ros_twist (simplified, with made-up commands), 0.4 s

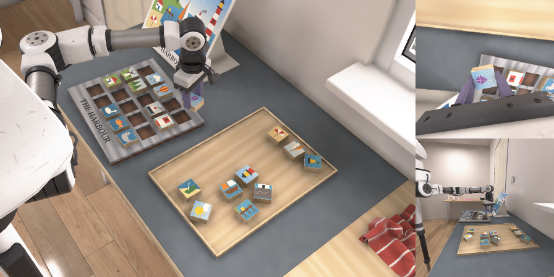R 723 100 87, 0 0 -100, -98 -19 0, 44. Base. Camera 100 -552 982, 47 44 -76, 71 -71 3

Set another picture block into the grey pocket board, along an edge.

twist: {linear: {x: -0.031, y: 0.156, z: -0.042}, angular: {x: 0.00, y: 0.00, z: -0.86}}
gripper: {position: 0.034}
cmd_vel: {linear: {x: 0.000, y: 0.000}, angular: {z: 0.000}}
